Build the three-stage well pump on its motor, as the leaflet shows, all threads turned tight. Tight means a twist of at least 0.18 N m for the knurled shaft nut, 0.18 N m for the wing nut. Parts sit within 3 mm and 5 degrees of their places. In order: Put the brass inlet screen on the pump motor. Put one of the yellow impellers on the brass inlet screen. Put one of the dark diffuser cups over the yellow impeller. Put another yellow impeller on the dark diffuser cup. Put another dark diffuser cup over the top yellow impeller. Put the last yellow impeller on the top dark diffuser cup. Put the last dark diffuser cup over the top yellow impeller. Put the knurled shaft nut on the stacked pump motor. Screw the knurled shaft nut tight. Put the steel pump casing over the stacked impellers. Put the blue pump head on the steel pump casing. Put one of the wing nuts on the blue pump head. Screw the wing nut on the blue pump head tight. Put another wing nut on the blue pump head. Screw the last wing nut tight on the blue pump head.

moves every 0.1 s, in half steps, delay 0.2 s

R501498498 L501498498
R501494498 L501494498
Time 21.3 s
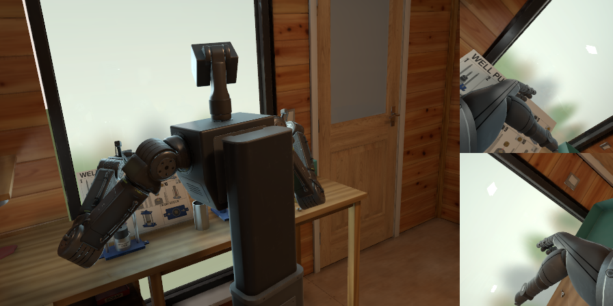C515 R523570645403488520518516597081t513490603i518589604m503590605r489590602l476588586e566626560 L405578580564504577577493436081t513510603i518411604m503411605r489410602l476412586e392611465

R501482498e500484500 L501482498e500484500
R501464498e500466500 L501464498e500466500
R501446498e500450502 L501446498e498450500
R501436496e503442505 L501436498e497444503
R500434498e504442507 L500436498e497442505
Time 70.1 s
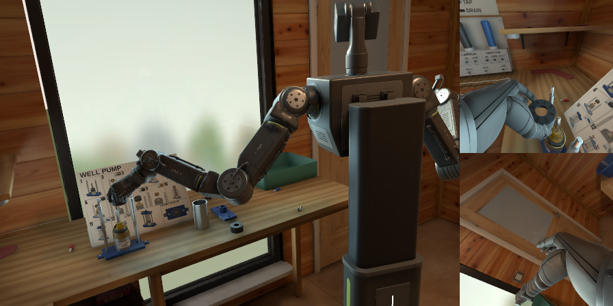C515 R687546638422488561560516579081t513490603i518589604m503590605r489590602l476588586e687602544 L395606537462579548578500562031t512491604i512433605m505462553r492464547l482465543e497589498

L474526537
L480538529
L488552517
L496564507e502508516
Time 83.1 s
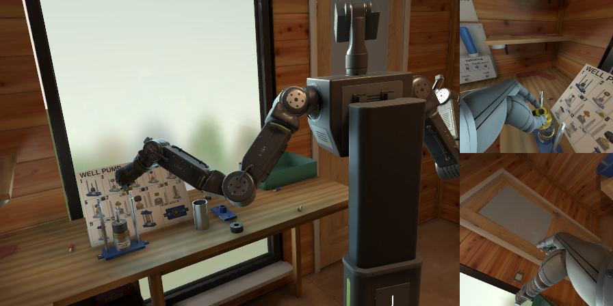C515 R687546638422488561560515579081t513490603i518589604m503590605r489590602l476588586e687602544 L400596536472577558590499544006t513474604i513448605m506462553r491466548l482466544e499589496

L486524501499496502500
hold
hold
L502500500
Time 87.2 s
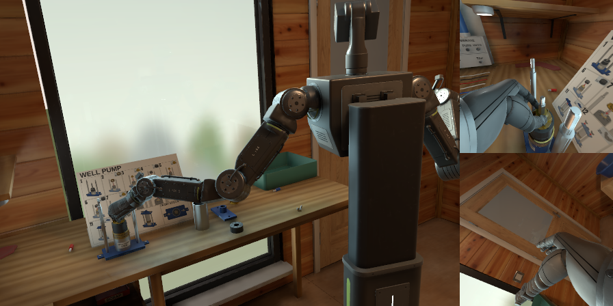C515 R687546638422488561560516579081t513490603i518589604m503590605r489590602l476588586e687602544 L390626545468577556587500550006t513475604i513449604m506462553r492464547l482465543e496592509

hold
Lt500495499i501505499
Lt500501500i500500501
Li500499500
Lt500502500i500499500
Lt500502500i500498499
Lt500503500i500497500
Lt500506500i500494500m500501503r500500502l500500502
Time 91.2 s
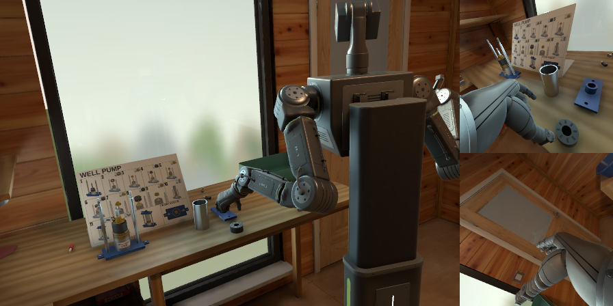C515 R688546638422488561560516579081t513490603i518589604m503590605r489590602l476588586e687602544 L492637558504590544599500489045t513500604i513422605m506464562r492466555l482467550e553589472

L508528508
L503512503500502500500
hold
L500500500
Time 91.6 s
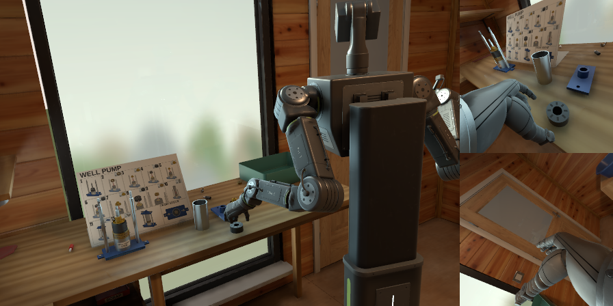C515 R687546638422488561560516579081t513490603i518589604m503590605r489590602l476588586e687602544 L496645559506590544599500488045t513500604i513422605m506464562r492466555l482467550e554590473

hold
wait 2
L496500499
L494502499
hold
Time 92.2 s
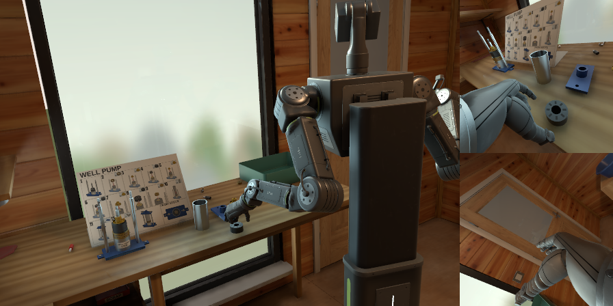C515 R687546638422488561560516579081t513490603i518589604m503590605r489590602l476588586e687602544 L496645559506590544599500487045t513500604i513422605m506464562r492466555l482467550e553590472

hold
hold
hold
L496506509e482504504
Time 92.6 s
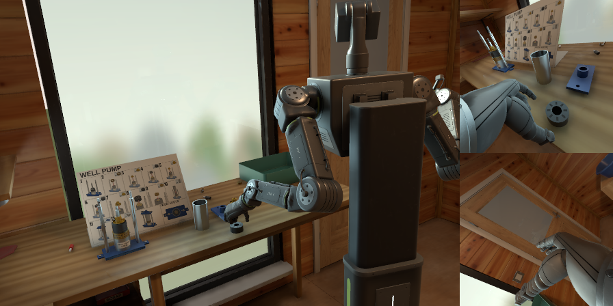C515 R687546638422488561560516579081t513490603i518589604m503590605r489590602l476588586e687602544 L495645559506590544599500487045t513500604i513422605m506464562r492466555l482467550e553590472

L492514520e467510508
L491528533e457518516
L495538538e456524523
L498540535e460522522
L501536529e463516519
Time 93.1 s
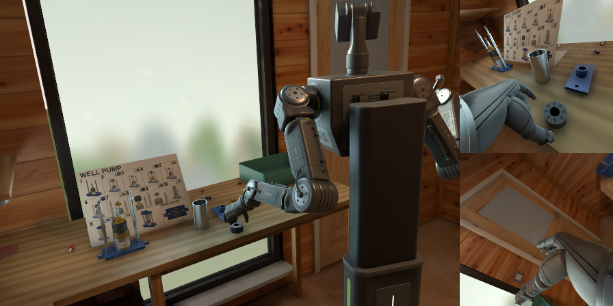C515 R688546638422488561560516579081t513490603i518589604m503590605r489590602l476588586e687602544 L495647561506590544599500487045t513500604i513422605m506464562r492466555l482467550e549591474

L501530520e469512516
L502526516e474508512
L500518510e484506510
Le491502506
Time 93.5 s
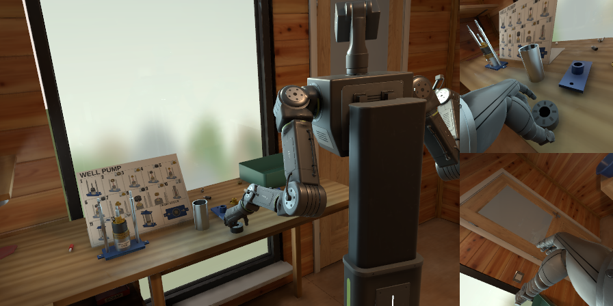C515 R687546638422488561560516579081t513490603i518589604m503590605r489590602l476588586e687602544 L495654567506590544599500487045t513500604i513422605m506464562r492466555l482467550e542595477

hold
L500502500
hold
hold
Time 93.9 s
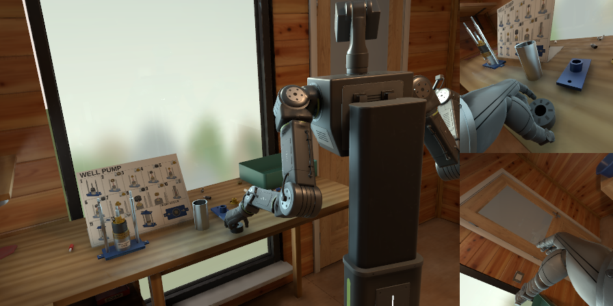C515 R687546638422488561560516579081t513490603i518589604m503590605r489590602l476588586e687602544 L495656568506590544599500487045t513500604i513422605m506464562r492466555l482467550e541595478

Lt500494500i500506500
Lt500488500i500511500
Lt500495501i500505501
Lt500499500i500501500
Lt500498500i500503500
Lt500499500i500502500
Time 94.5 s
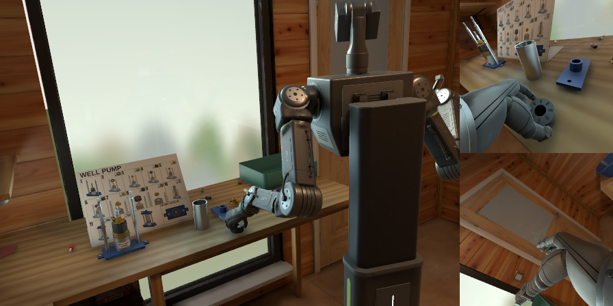C515 R687546638422488561560516579081t513490603i518589604m503590605r489590602l476588586e687602544 L495656568506590544599500487033t513493605i513430605m506464562r492466555l482467550e541595478

Lt500497500i500504500
Lt500499500i500502500
Lt500494500i500506500m500500499r500500499l500500499
Lt501489499i501511499m500500497r500500497l500500498
L498496500t501488499i501512499l501500498
L498492500t500487498i501513498m500500497l501500498e486496495
L498480499500498500500m500500497r500500498l501499498e473488488
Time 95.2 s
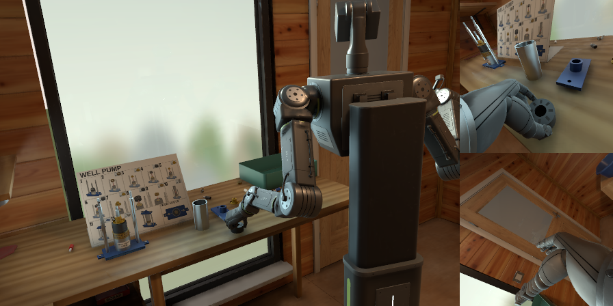C515 R687546638422488561560516579081t513490603i518589604m503590605r489590602l476588586e687602544 L495656568506590544599500487031t513492605i512432606m506464561r492466554l482467549e541595478

L498466499t500487499r500500498e465482483
L493442496m500500497r500500498l500500498e471478480
L484418491500496500500e480478478
L468398487500492500500t501488499i501511499m500500497r500500498l500500498e476474477
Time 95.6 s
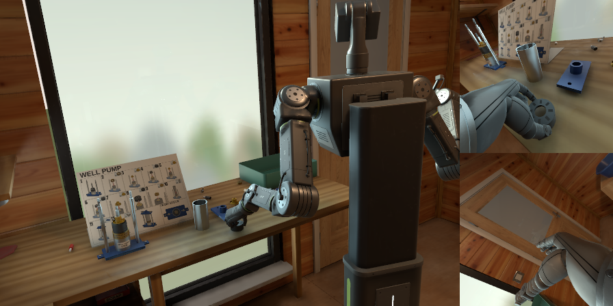C515 R687546638422488561560516579081t513490603i518589604m503590605r489590602l476588586e687602544 L495652568505590544599500488031t512491604i512433605m506463557r492466551l483466546e537593476

L454390478500488500500
L436390472500484500500
L420398467500482500500m500499498r500499498l500499499
L409408462500478500500
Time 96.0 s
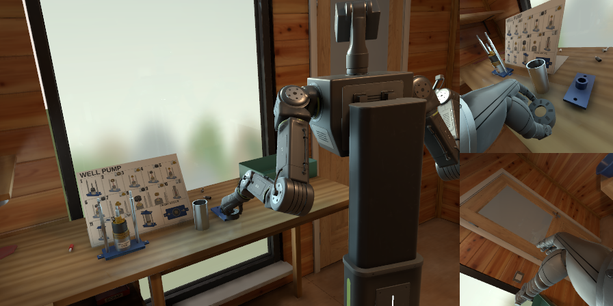C515 R688546638422488561560516579081t513490603i518589604m503590605r489590602l476588586e687602544 L489636565503590544600500492031t513491605i512432605m506463554r492466549l482466544e532588472

L400418460500476500500e448468489
L393428455500474500500e449470493
L389436454500472500500e449474500
L384442453500470500500t500487499r499499499l500499499e452480505
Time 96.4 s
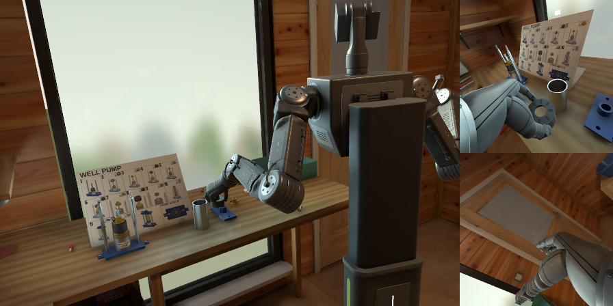C515 R687546638422488561560516579081t513490603i518589604m503590605r489590602l476588586e687602544 L474621559498590544600500504031t513491605i512432605m506462553r492465548l482466544e524582469

L382448454500470502500e453484509
L380454452499470502500e452486513
L378460452499468502500e451488518
L376464451500468500500e448490522
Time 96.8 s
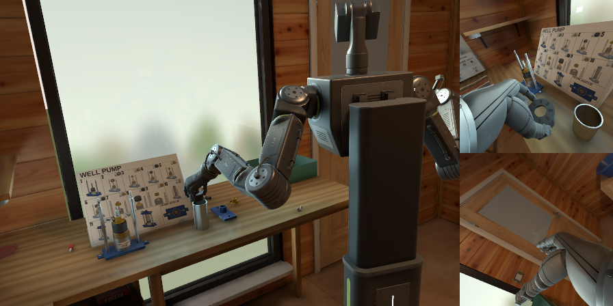C515 R687546638422488561559516579081t513490603i518589604m503590605r489590602l476588586e687602544 L455612552492590543598499520031t512491605i512432605m506462553r491465547l482465543e516579470

L374468453500468502500i502513499r500499500e445490527
L374472453500468502500e444490532
L373476456499468502500e439488537
L371480458498468500500e433476538
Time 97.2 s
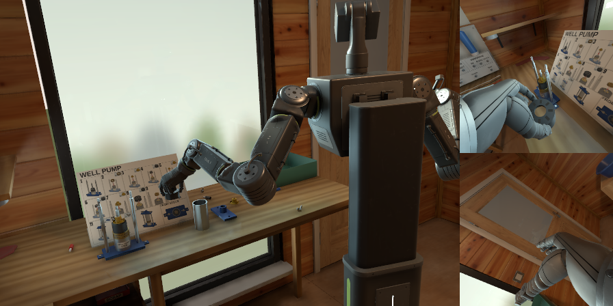C515 R687546638422488561559516579081t513490603i518589604m503590605r489590602l476588586e687602544 L435606544485590541593499537031t512491605i513432606m506462553r491464547l482465543e507577474

L370486461498468500500e429470541
L371492468499470502500e429470547
L380502479499474502500e433474555
L400510493499480502500e441478555
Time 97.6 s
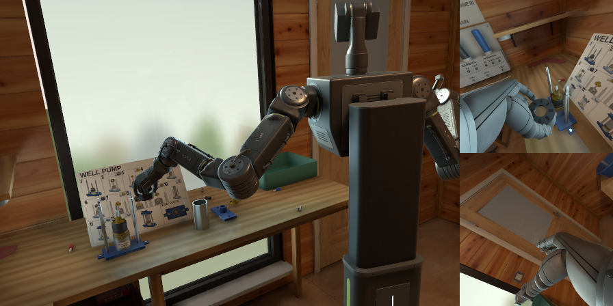C515 R687546638422488561559516579081t513490603i518589604m503590605r489590602l476588586e687602544 L414603537478590538585499552031t512491605i513432606m506462553r491464547l482465543e496573481

L427516503499486502500
L454516507t502487499
L479510505
hold
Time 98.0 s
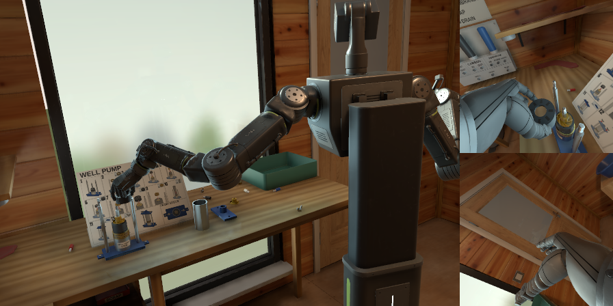C515 R687546638422488561560515579081t513490603i518589604m503590605r489590602l476588586e687602544 L399604536474590535580499560031t512491605i513432606m506462553r491464547l482465543e489570487

L500500500500498500500
hold
L502500500
L500500502
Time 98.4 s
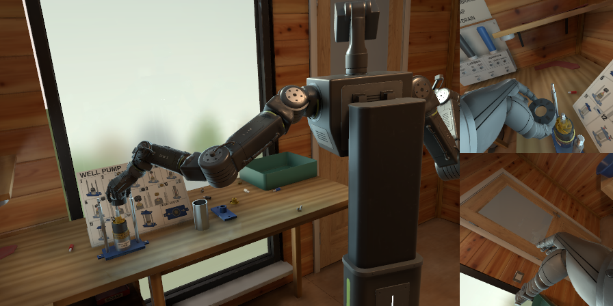C515 R687546638422488561560516579081t513490603i518589604m503590605r489590602l476588586e687602544 L396605536473590535579500562031t513491605i513432606m506462553r491464547l482465543e487570490

L493504512
L483506524
L476512536
L473518541
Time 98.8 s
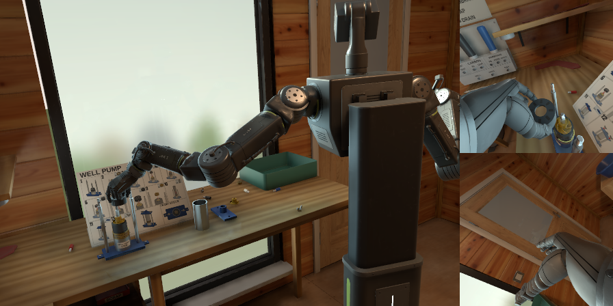C515 R687546638422488561560516579081t513490603i518589604m503590605r489590602l476588586e687602544 L395606537473590535578500562031t513491605i513432606m506462553r491464547l482465543e486570492

L476528536
L480538527
L488552517
L496564507e497510521
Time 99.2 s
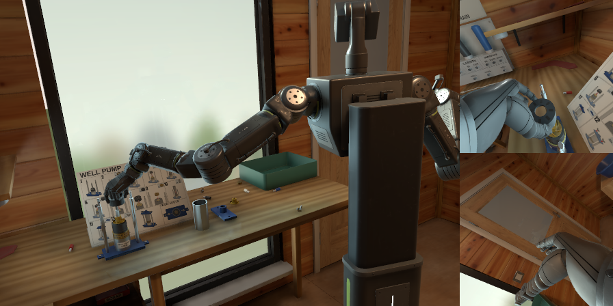C515 R687546638422488561560516579081t513490603i518589604m503590605r489590602l476588586e687602544 L391610544473590534578500562031t513491605i513432606m506462553r491464547l482465543e482569498

L500568502
L502564500
L504552499
L504538499
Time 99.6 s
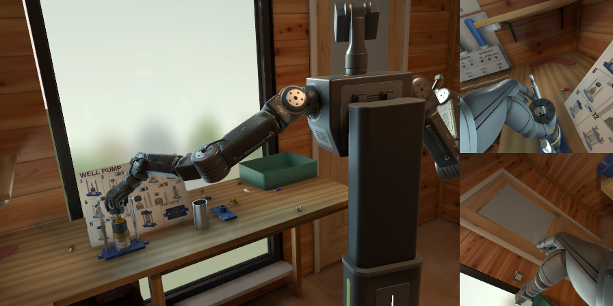C515 R687546638422488561560516579081t513490603i518589604m503590605r489590602l476588586e687602544 L389618545473590534578500562031t513491605i513432606m506462553r491464547l482465543e481570501

L502528500
L501520498
L501512498
hold
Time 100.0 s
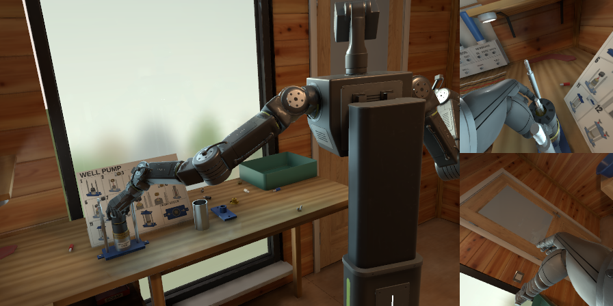C515 R687546638422488561560516579081t513490603i518589604m503590605r489590602l476588586e687602544 L389627545473590534578500562031t513491605i513432606m506462553r491464547l482465543e482573504

hold
hold
Lt501490499i500509499
Lt500497500i500503500
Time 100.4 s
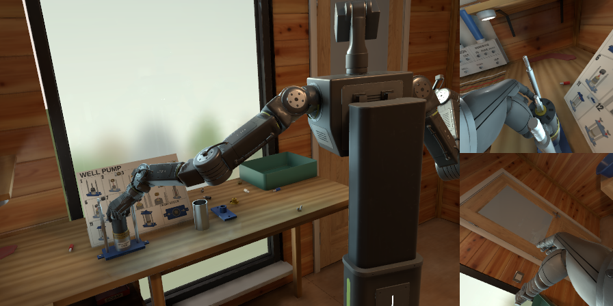C515 R687546638422488561560516579081t513490603i518589604m503590605r489590602l476588586e687602544 L389627545473590535578500562032t514491605i513432606m506462553r491464547l482465543e482573504

Lt500501500i500499500
Lt500501500i500499500
Lt500502500i500498500
Lt500502500i500498500
Lt499504500i500495500m500500502r500501501l500501501
L502498500t499503500m500501505r500500503
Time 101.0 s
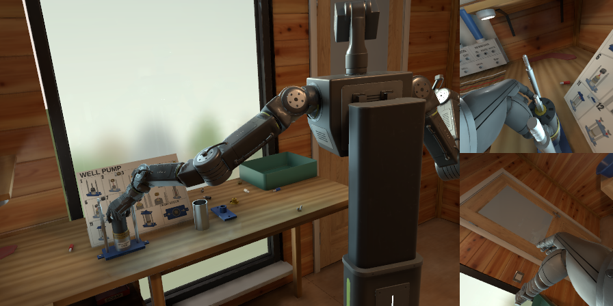C515 R687546638422488561560516579081t513490603i518589604m503590605r489590602l476588586e687602544 L389628545473590534578500562035t514494605i514430606m506462553r491464547l482465543e482574504

Li499497500r500501504l500501503
Lt499500500m500500505l501502504
L503496497m500500505r500502505l501501505
L511488487
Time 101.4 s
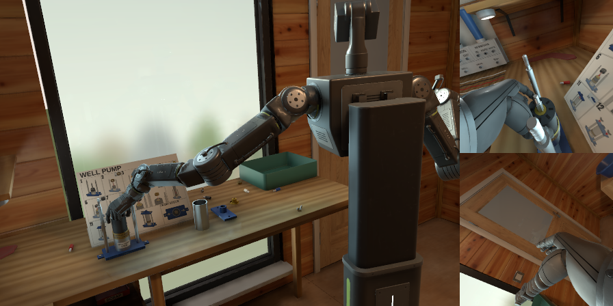C515 R687546638422488561560516579081t513490603i518589604m503590605r489590602l476588586e687602544 L389628545473590534578500562039t513496605i513426606m506463557r491465550l481466545e482574504

L524476472t500498500m500500503r500501504l500500503
L535462457t500493500i500506500
L547452448t500499500i500499500e533490422
L565442460500504502500t500496500i500504500r500500499e542492416
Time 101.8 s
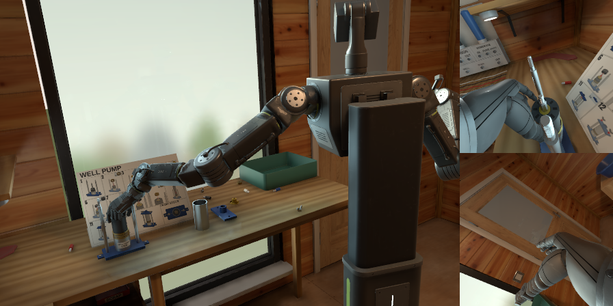C515 R687546639422488561560516579081t513490603i518589604m503590605r489590602l476588586e687602544 L391626543473590534578500562038t513495605i513426606m506463562r491466555l482467549e483573501

L584438482503510503500t500500499i500500499r501500500e551496418
L602448515505516503500t500497500i500506500r500500501e553506430
L613464545505520503500t500496500i500504500r500500501e551512447
L618482567505522503500t500495500i500505500e545518463
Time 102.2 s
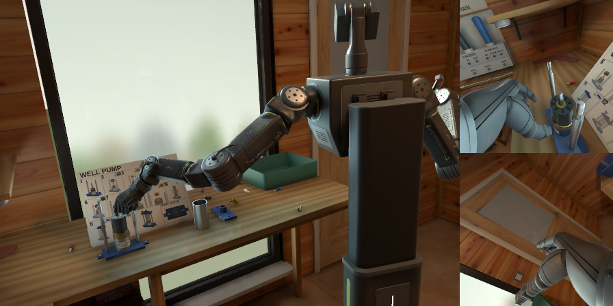C515 R687546638422488561560515579081t513490603i518589604m503590605r489590602l476588586e687602544 L404616538473589536581500559032t513491604i513430605m506463562r492466555l482467550e492573485

L620494581507524503500i500504500r500500499e538520477
L619504587507526503500t501490499i501510499m500500498r500500498l500500498e532522486
L616510592509526502500t500499500i500502500m499500500r500500499l501500500e524524496
L614514593509526502500i500499500r500500501e519526504
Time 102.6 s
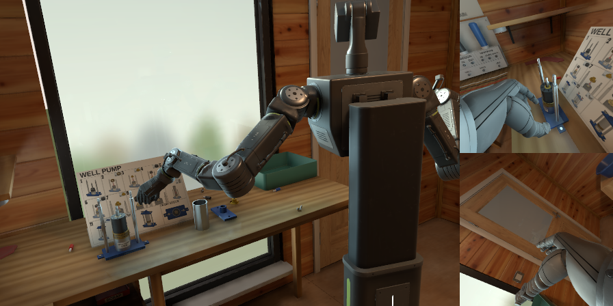C515 R687546638422488561560516579081t513490603i518589604m503590605r489590602l476588586e687602544 L421614548476588541587501550025t513487604i513435606m506463562r492466555l482467550e497575481

L611516595509526502500r500500501l500500501e513526511
L609520598509526502500m500500501e508528519
L609524598509526502500i500499500e504530528
L608526600508526500500e504534534
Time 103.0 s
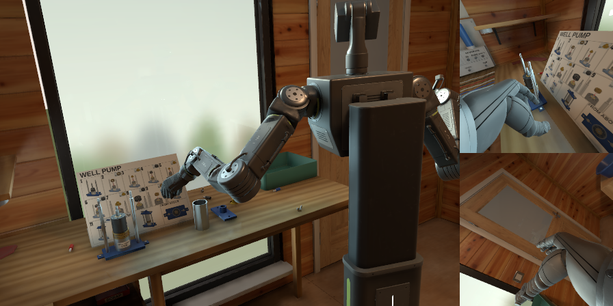C515 R687546638422488561560516579081t513490603i518589604m503590605r489590602l476588586e687602544 L439616563480586548593501537024t513486604i513436605m505463562r492466555l482467550e501579481

L606528601508524500500e502538543
L604530601508524500500e503542549
L602532602508524500500e504544554
L600536602508524500500e508546560
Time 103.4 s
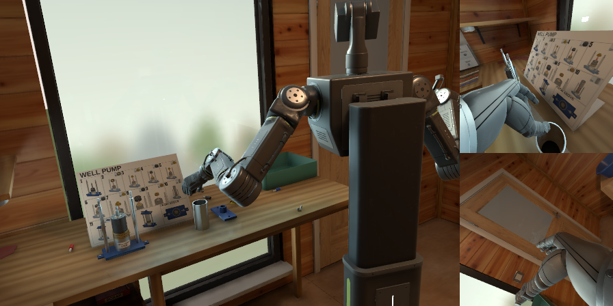C515 R687546638422488561560516579081t513490603i518589604m503590605r489590602l476588586e687602544 L456620579486583553597501525024t513486604i513435605m505463562r492466555l482467550e501584486

L598538602508524500500e513548565
L596544603508524500500e520550569
L594548603508524500500e526552574
L590554604508522498500e530550577
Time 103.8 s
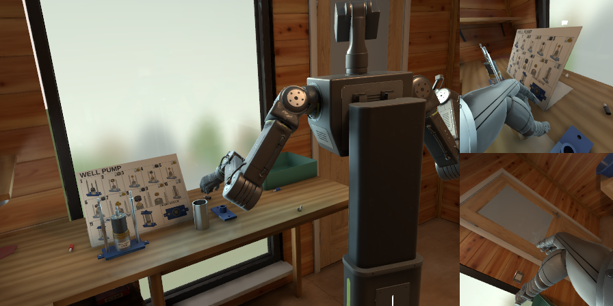C515 R687546638422488561560516579081t513490603i518589604m503590605r489590602l476588586e687602544 L474627597493581559599501511024t513486604i513435605m505463562r492466555l482467550e503594499

L584560604508520498500
L572568596506518499500
L557570587504514499500
L541564569504510499500
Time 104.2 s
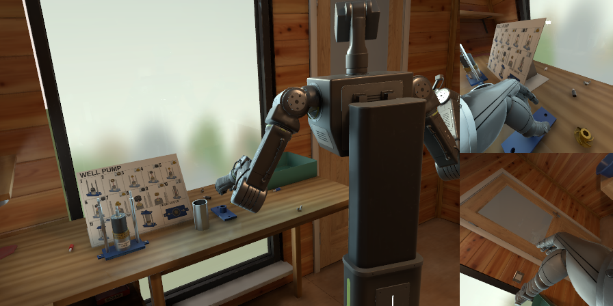C515 R687546639422488561560516579081t513490603i518589604m503590605r489590602l476588586e687602544 L488637614500579562600500500024t513486604i513435605m505463562r492466555l482467550e509602511

L525550547
L513532528502504500500
hold
hold
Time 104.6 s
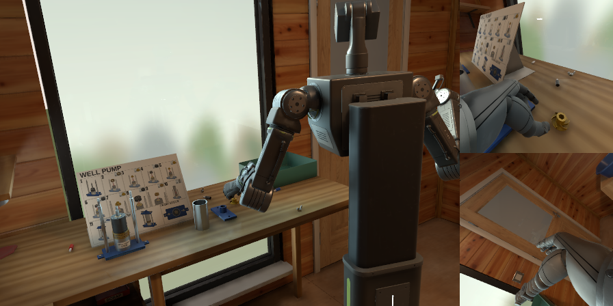C515 R687546639422488561560516579081t513490603i518589604m503590605r489590602l476588586e687602544 L493645623502578563600500496024t513486604i513435605m505463562r492466555l482467550e514606519

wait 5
L501498496
hold
hold
hold
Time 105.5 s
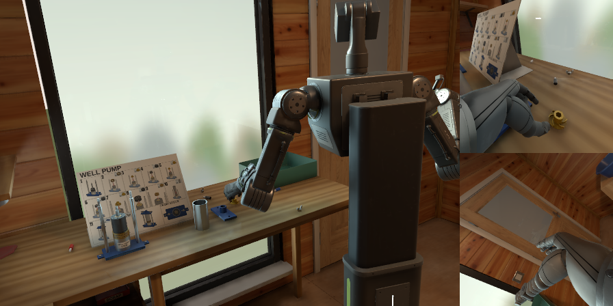C515 R687546639422488561560516579081t513490603i518589604m503590605r489590602l476588586e687602544 L493646624503578563600500496024t513486604i513435605m505463562r492466555l482467550e514606520

hold
L504502509500492500500
L507508523500486500500e521512536
L506520536500484500500e526514551
L504530542500488500500e525510556
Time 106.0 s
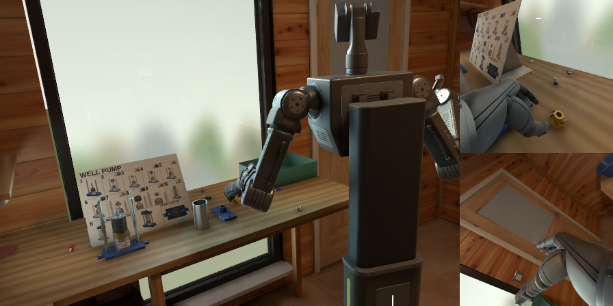C515 R687546638422488561560516579081t513490603i518589604m503590605r489590602l476588586e687602544 L493646624502578563600500498024t513486604i513435605m505463562r492466555l482467550e516607522

L501532539e520506551
L500530535
L498524527
L498520519
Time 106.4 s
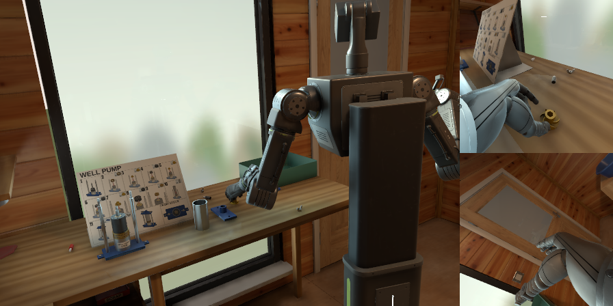C515 R687546639422488561560516579081t513490603i518589604m503590605r489590602l476588586e687602544 L494651631498578563600500504024t513486604i513435605m505463562r492466555l482467550e520608530

L498514511
hold
L500502500
hold
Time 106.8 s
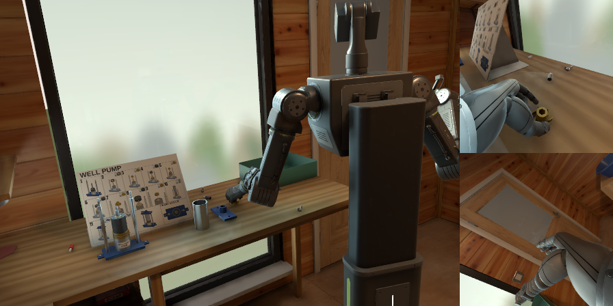C515 R687546639422488561560516579081t513490603i518589604m503590605r489590602l476588586e687602544 L494654635497578563600500504024t513486604i513435605m505463562r492466555l482467550e521608533

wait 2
L500498500t500497500i500503500
Lt500491500i500509500
Lt500488500i500512500
Lt500496500i500505500
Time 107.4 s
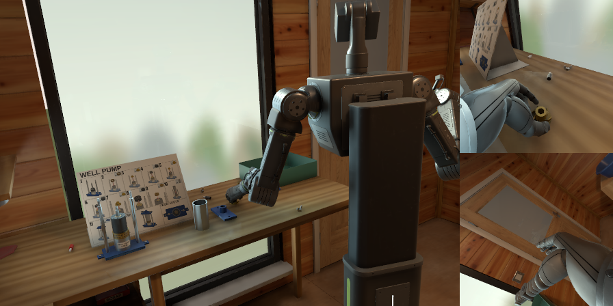C515 R687546639422488561560516579081t513490603i518589604m503590605r489590602l476588586e687602544 L494655635497578563600500504020t513483604i513438606m505463562r492466555l482467550e521608534

Lt500494499i500506499m500500499r500500499
Lt499500500i500503500m501500500r499500500
Lt500497500i500504500m501500500r500500501
Lt500497500i500501500
